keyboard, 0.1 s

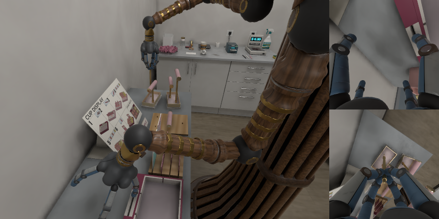R -96 447 1197, -1 100 0, 92 1 -40, 7, tips 0 -12 179, 13 0 179, 0 15 179, -13 0 179. L -203 602 361, -47 88 -2, 88 47 10, 195, tips 0 110 179, 110 0 179, 0 -110 179, -110 0 179. Base. Camera 719, 1 56 83, 100 -2 0

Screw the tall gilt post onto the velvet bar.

R> f9 x7
